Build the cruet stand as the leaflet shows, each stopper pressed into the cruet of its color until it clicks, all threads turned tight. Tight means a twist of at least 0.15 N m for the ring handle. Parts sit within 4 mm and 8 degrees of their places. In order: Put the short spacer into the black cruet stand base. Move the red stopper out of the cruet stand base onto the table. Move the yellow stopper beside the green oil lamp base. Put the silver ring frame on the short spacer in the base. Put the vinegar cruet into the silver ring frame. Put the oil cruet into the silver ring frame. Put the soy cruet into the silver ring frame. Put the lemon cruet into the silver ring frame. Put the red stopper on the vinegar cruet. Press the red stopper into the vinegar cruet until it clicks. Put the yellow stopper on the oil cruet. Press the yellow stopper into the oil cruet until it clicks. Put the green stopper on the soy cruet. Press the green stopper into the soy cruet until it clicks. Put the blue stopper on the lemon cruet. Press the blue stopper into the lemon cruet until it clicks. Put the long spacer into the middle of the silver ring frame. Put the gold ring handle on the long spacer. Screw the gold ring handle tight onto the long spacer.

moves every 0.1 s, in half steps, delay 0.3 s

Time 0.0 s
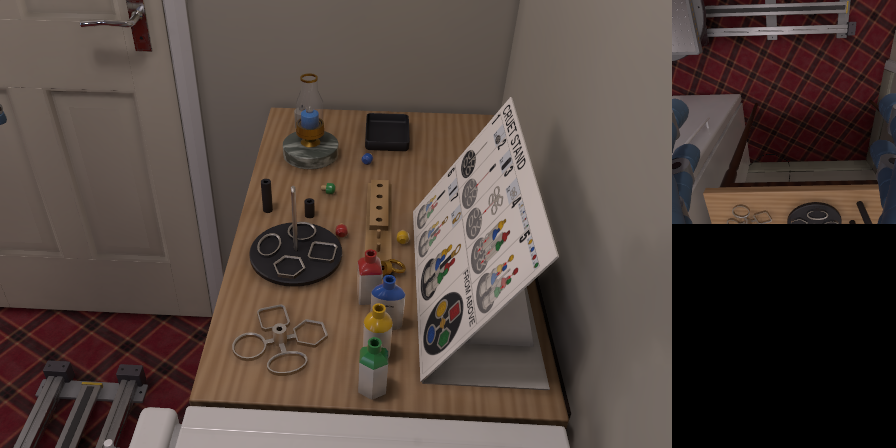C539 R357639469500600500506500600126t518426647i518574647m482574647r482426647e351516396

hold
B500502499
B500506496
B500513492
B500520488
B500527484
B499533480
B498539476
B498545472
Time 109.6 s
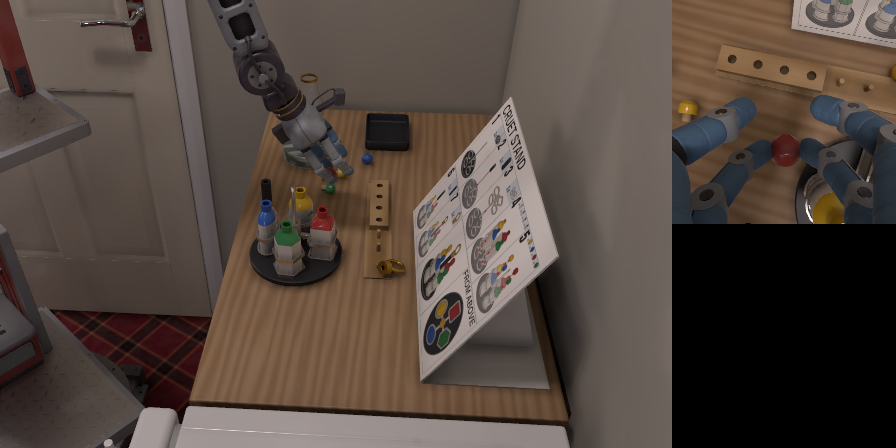C539 R499675508553584514520504402036t518474646i518526647m482518650r482484650e432535489

R477480422505510439500
R478490421504512442500
R477502431502510450500
R478510444502508459500
R484514463501506470500
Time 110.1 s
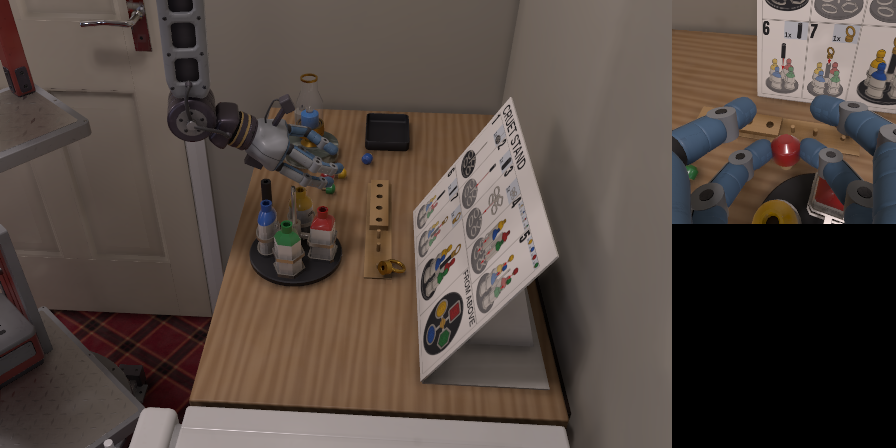C539 R495665491587547514515502401036t518474646i518526647m482518650r482484650e436539482

R492516479500504482500
hold
hold
hold
R500502500
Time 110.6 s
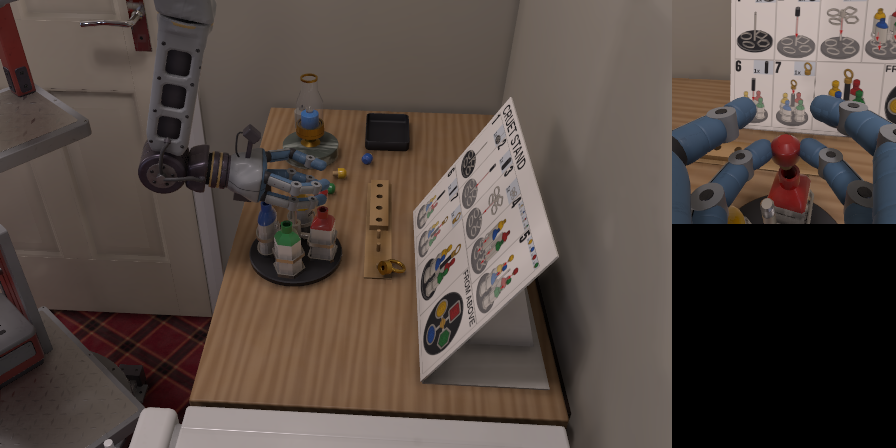C539 R491667480597522509510500400036t518474646i518526647m482518650r482484650e446559476

hold
R500502500500500496500
R500506500499500489500
R500512500499500485500
R497514499500500482500
R497512499501500484500
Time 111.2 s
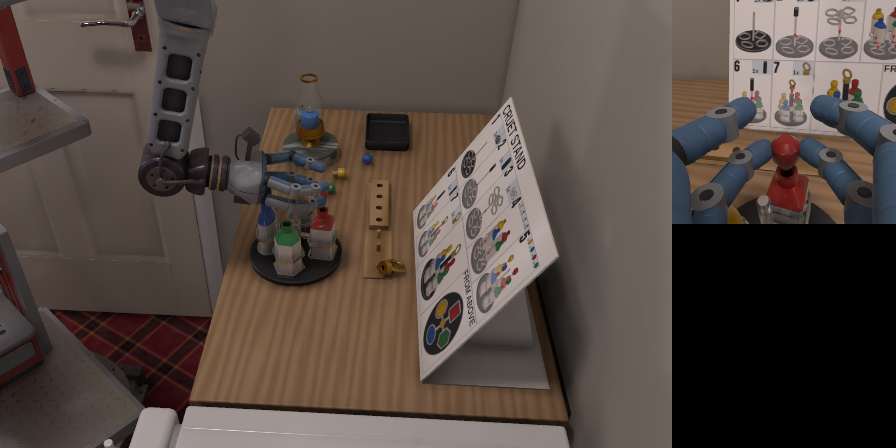C539 R491667480597521509509500400036t518474646i518526647m482518650r482484650e446560476

R498510501
R500508500
R500506500
hold
R500502500
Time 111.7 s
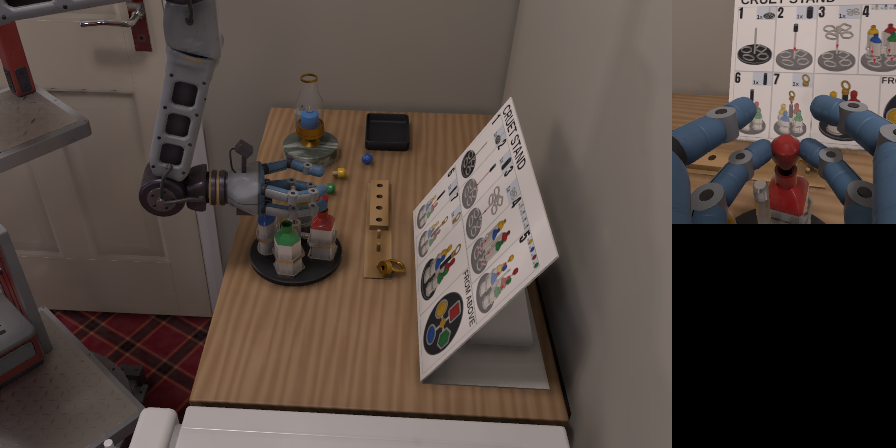C539 R491669480599509509509499400036t518474646i518526647m482518650r482484650e449571476

R500504500
R500504500
R500504500
R500504500
R502504499500500504500
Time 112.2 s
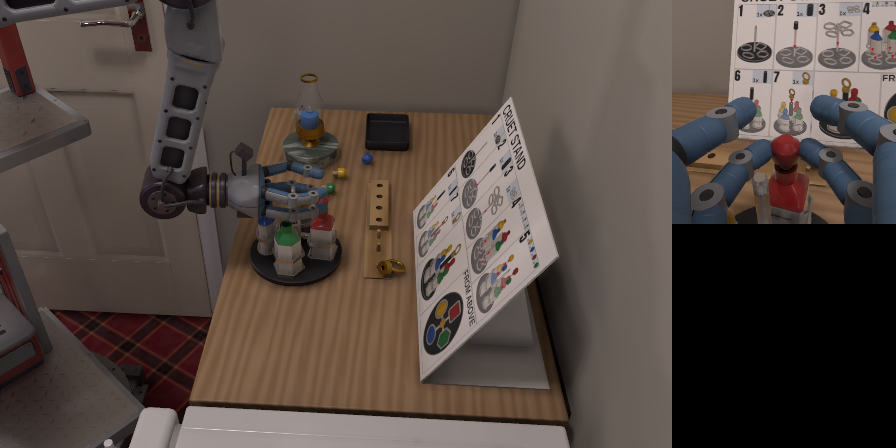C539 R491671480599509509509499400036t518474646i518526647m482518650r482484650e449572476

R503502501499502512500
R503500501498502519500
R503498501497500521500
R504498500499500521500
R504500500498500519500
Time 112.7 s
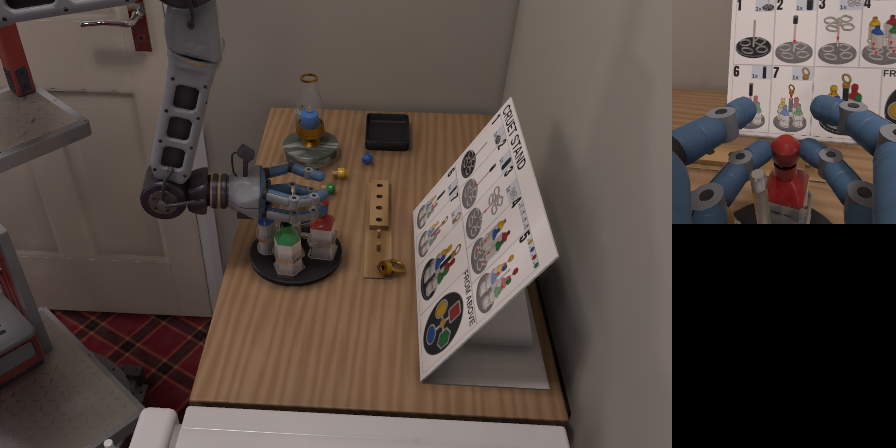C539 R491672480599512509509499400036t518474646i518526647m482518650r482484650e449571477

R503502501499500516500
R502506499
R500510500
R500510500
R500498500
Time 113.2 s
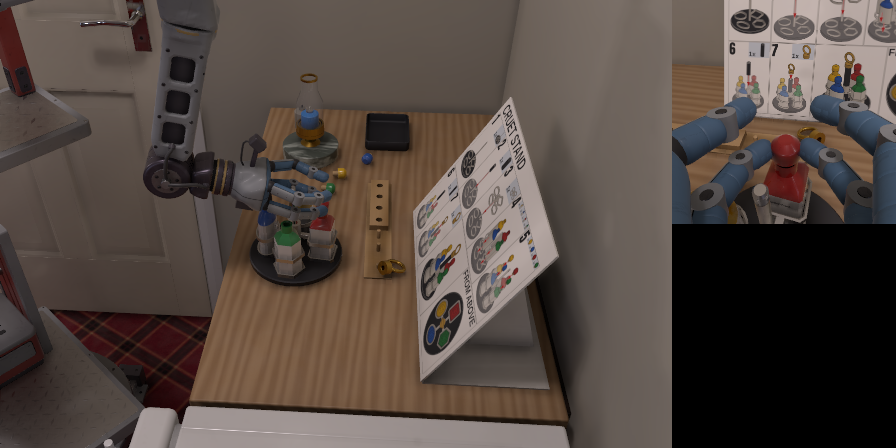C539 R492672480596528508509499400036t518474646i518526647m482518650r482484650e446560476

hold
hold
hold
hold
hold
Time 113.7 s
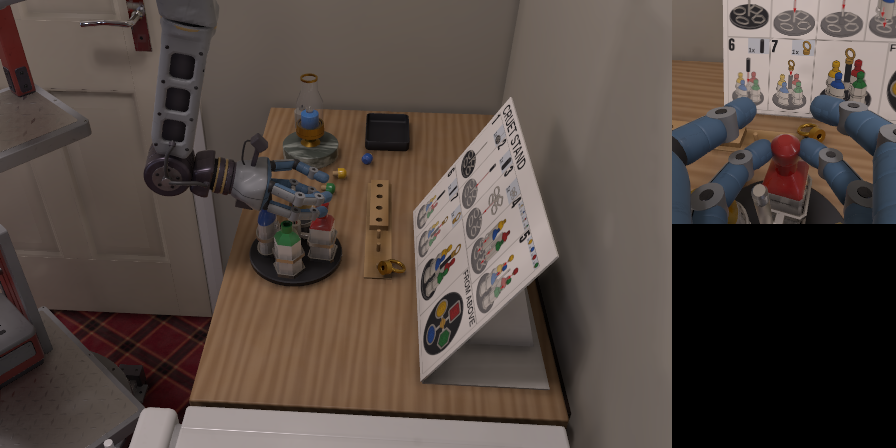C539 R492672480595529508509499400036t518474646i518526647m482518650r482484650e446560476

Rm500506500r500489500
Rm500509500r500485500
Rm500512500r500486499
Rm500507500
Rm500500498r500501498
Rm500497497r500504498
R500500500r500505498
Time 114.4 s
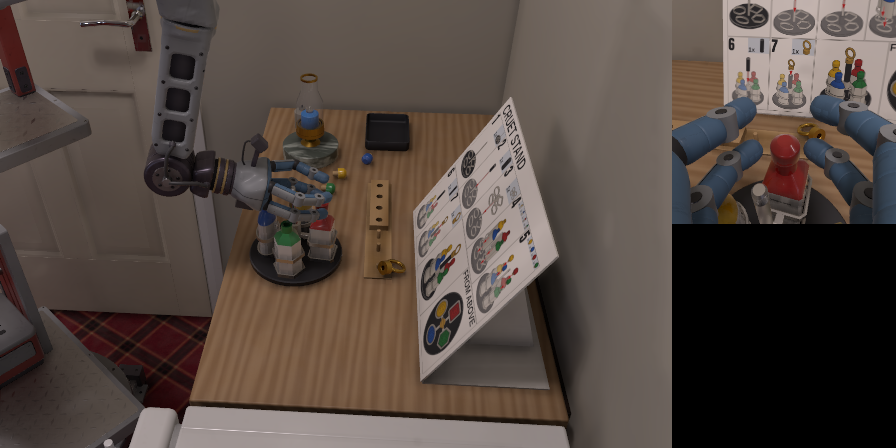C539 R492672480595529508509499400036t518474646i518526647m482525650r482473650e446560476

Rm500499498
hold
hold
R504490500t500503500i500497500m500495499r500505499
R507480501t500505500i500495500m500494500r500506500
R509474500
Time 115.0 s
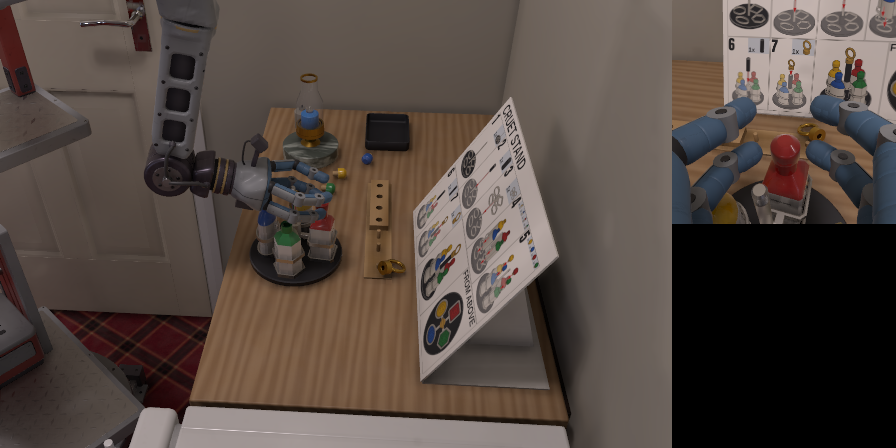C539 R492672480595529508509499400036t518474646i518526647m482524647r482475647e446560476

R508478498t500505500i500495500m500495500r500505500
R505486497t500504500i500495500m500495500r500506500
Rt500504500i500495500m500495500r500506500
Rt500504500i500495500m500495500r500505500
Rt500504500i500495500m500495500r500506500
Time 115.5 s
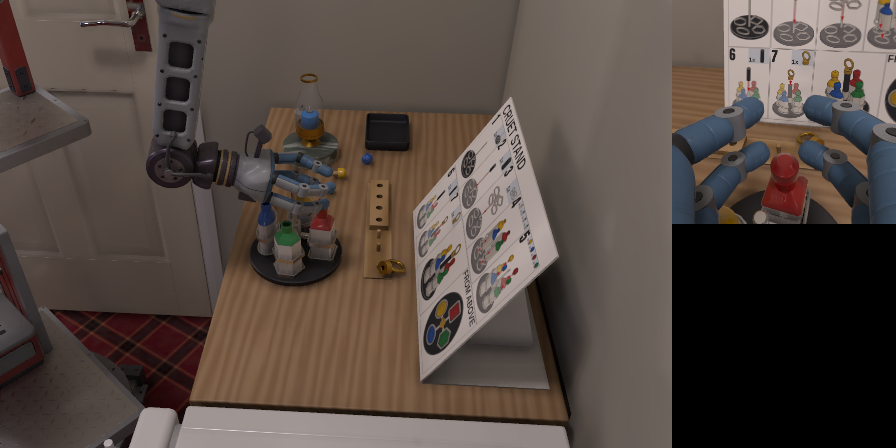C539 R494668480595529508509499400027t518479646i518521647m482518647r482481647e445555476

Rt500504500i500495500m500495500r500506500
Rt500504500i500495500m500495500r500506500
Rt500504500i500495500m500495500r500506500
Rt500504500i500495500m500494500r500505500
R500506500t500504500i500495500
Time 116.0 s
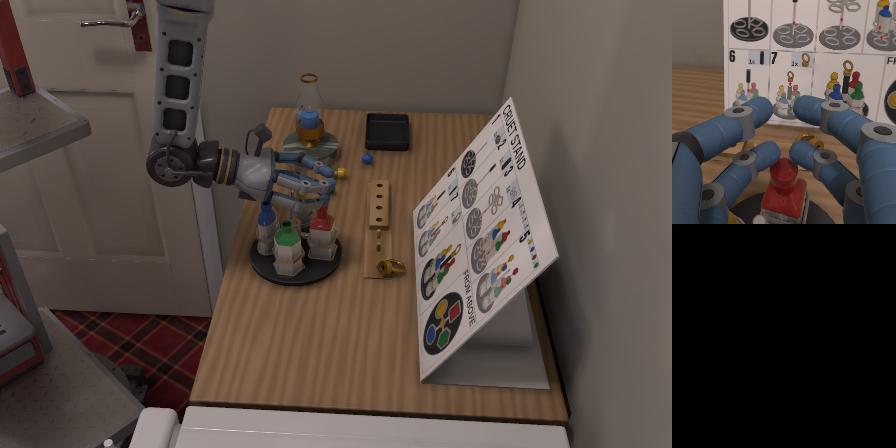C539 R494667480595529508509499400012t518486646i518514647m482511647r482490647e444555476

R500510500t500504500i500495500
R500512500t500505500i500495500
R500512500t500505500
R500514500t500508496i500487494m500485493r500515493
R498516501t500518490i500473484m500471483r500529483
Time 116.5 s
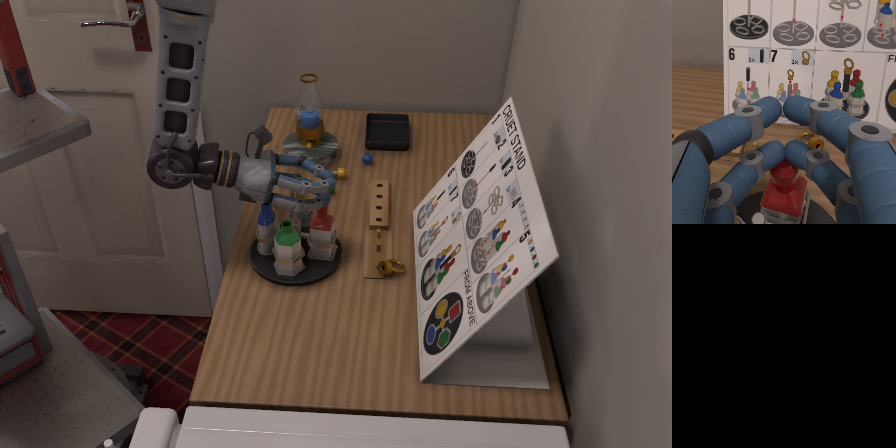C539 R494668480595529508509499400000t518491646i518507647m482507648r482493648e445556476

R498518501t500510495i500483491m500481491r500518491
R498522501499500503500t500503498i500494497m500492496r500508496
R497526499t500501499i500496498m500493497r500506497
R500500500501500502500m500493497r500506497
R499500498499500503500m500493497
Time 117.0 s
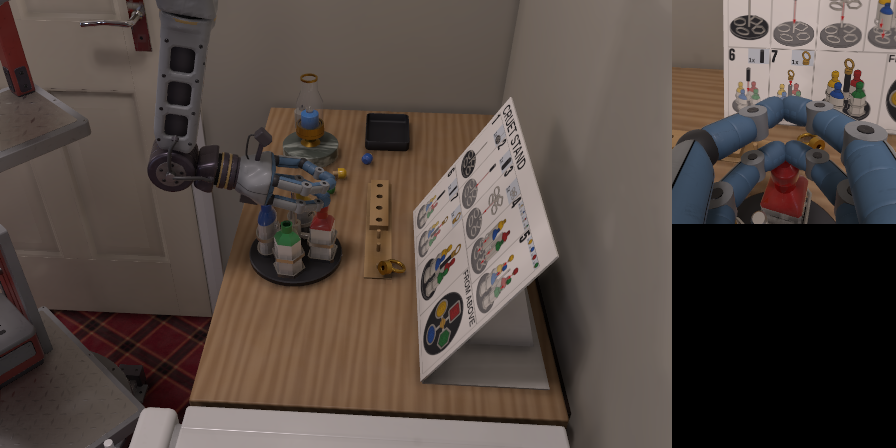C539 R494669480596528508509499400000t518495646i518505647m482506647r482495647e445557476

R500502500t500502499r500506498
hold
Ri500496498
Rm500494497
R500500500t500502499i500497499m500495498r500504498
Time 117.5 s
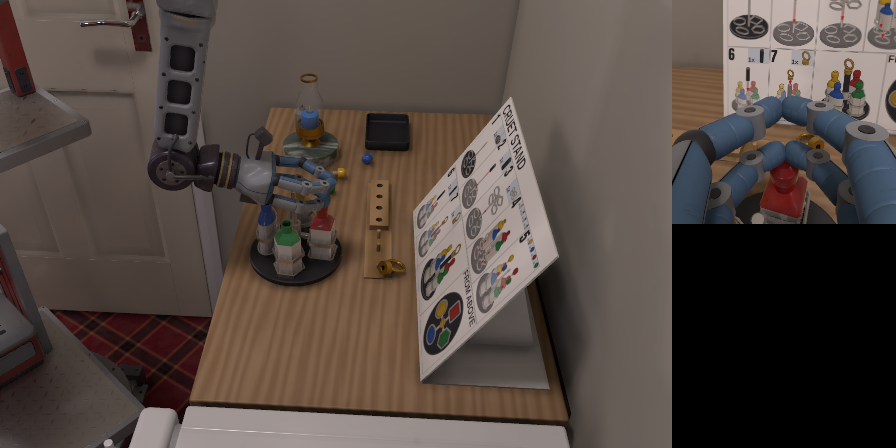C539 R494669480595529508509499400000t518493646i518505647m482506647r482494647e445557476

R503494501500500504500t500495500i500505500m500503499r500496499
R513488504501500506500t500485501i500516501m500515500r500484500
R535486516504500512500t500481500i500521500m500521500r500479500
R559490529506500517500i500518500
R585500545507500528500m500510500
R598514561510500538500t500498500i500504500
R598530576511500544500r500499500
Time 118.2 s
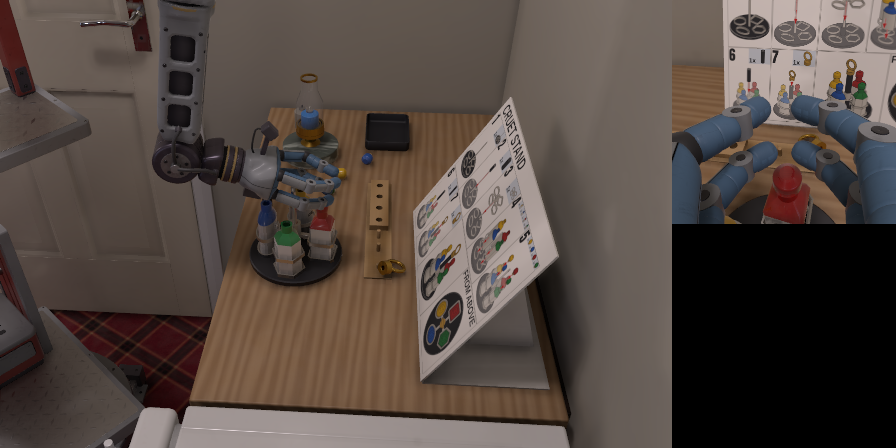C539 R497668481594533509509500400021t518480647i518517647m482517647r482483647e443552476

R588542586511500548500
R567552594508498552500
R545552594505498551500t500501500i500499500m500499500r500501500
R522548585502496548500
R507542572500496545500
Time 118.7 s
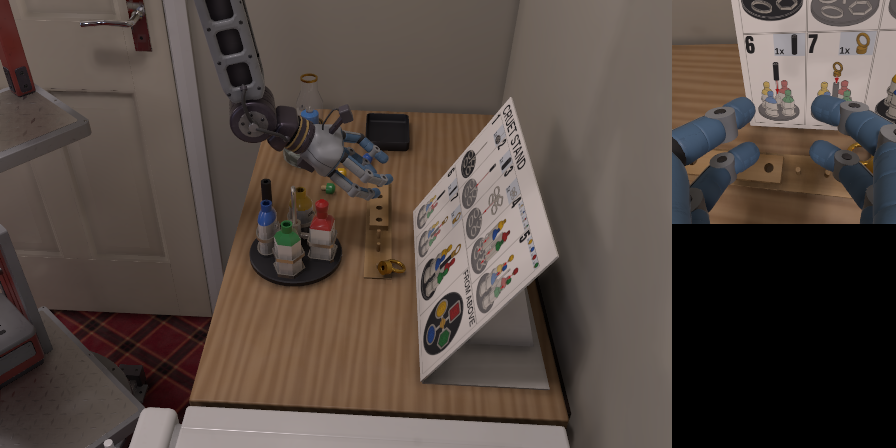C539 R519673498580559512507510401038t518473646i518527647m482527647r482473647e440546484

R497530557497496539500
R489528555497496539500
R481526561495494543500
R469530576495494547500
R454530588492494551500
